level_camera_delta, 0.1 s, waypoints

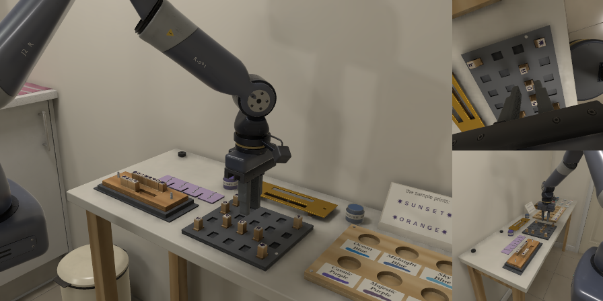R 52 412 776, 0 100 0, -61 0 -79, 26. Camera 493, 0 36 93, 100 -1 0

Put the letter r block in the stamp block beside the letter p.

R521530486500500499500
